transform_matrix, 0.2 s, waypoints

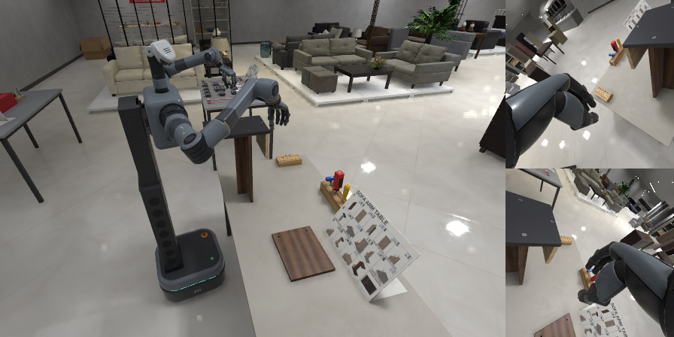R 495 -346 1310, 2 0 -100, 82 57 2, 45, tips 17 16 124, 26 78 125, 6 78 125, -15 78 121. L 493 335 1302, -1 0 -100, -82 57 0, 11, tips 17 -33 124, 25 -60 125, 6 -60 125, -14 -60 121. Base. Camera -8 -1319 1799, 31 77 -56, 93 -38 -1
right matrix: -0.571 0.820 0.015 0.495 0.821 0.571 0.005 -0.346 -0.005 0.015 -1.000 1.310; gripper: 0.045; thumb: 0.017 0.016 0.124; index: 0.026 0.078 0.125; middle: 0.006 0.078 0.125; ring: -0.015 0.078 0.121
left matrix: -0.574 -0.819 -0.008 0.493 -0.819 0.574 -0.005 0.335 0.009 0.004 -1.000 1.302; gripper: 0.011; thumb: 0.017 -0.033 0.124; index: 0.025 -0.060 0.125; middle: 0.006 -0.060 0.125; ring: -0.014 -0.060 0.121
base: 0.000 0.000 0.000

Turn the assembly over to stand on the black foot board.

right matrix: -0.571 0.820 0.016 0.494 0.821 0.571 0.004 -0.346 -0.006 0.015 -1.000 1.310; ring: -0.016 0.078 0.121
left matrix: -0.573 -0.819 -0.006 0.492 -0.819 0.573 -0.005 0.336 0.008 0.002 -1.000 1.302; index: 0.024 -0.060 0.125; ring: -0.014 -0.061 0.121
base: 0.005 0.000 -0.065
